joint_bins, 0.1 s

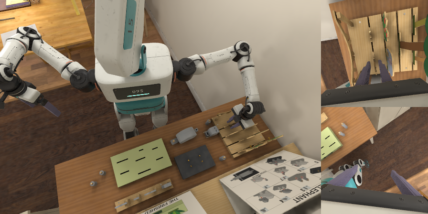R joints 71 137 -37 132 -52 107 -144, 130 -440 299, 0 0 -100, -48 -88 0, 128. L joints 78 107 -93 111 -91 79 -73, 259 539 51, -6 -1 -100, 97 22 -6, 30. Torso joints 365. Base. Camera 543 21 1008, -44 9 -90, 16 99 3

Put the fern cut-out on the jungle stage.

128 128 128 128 128 128 128 255 126 127 126 128 126 123 129 0 128 128 128 128
